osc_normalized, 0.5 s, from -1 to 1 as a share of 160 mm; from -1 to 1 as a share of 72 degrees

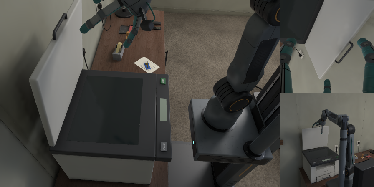R 536 89 661, 71 0 -70, 70 0 71, 142, tips 0 -83 147, 70 41 147, -71 41 147. Camera 420 573 960, 2 -64 -76, -100 -6 2

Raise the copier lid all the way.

[-0.055, -0.003, -0.007, 0.001, 0.010, 0.000, -1.00, 0.000, 0.000, 0.000, 0.000, 0.000, 0.000, 0.000, 0.000, 0.000]
